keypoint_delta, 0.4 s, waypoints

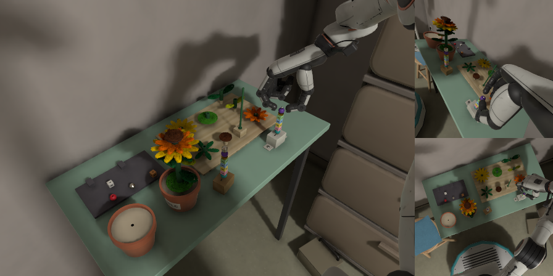R 203 489 656, -6 97 -22, -96 0 28, 9, tips 24 45 155, 25 88 157, 9 62 105, -14 57 93, -30 56 84. Base. Camera 1368, -1 67 74, 100 2 0

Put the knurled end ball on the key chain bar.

R486450490496502506504501500t500500500i500500500m500500500r500500500l500500500 B500500500
